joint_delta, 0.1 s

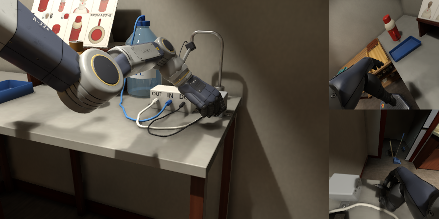R joints 52 53 -45 45 -8 -77 119, 517 -660 37, 38 -25 -89, -59 -80 -3, 1, tips 18 34 106, 18 56 108, 7 44 65, -10 41 58, -21 40 52. L joints -73 95 69 55 -118 -104 78, 481 -64 313, 2 -3 -100, -35 -93 3, 96, tips 15 12 123, 21 -106 124, 4 -106 125, -13 -107 122, -28 -104 102. Torso joints 600. Camera -266 -561 331, 94 5 -34, 5 -100 0

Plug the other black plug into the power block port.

R530486479530516552436499t501507496i501493496m500501498r500501498l500500500 L500500500501500500500500
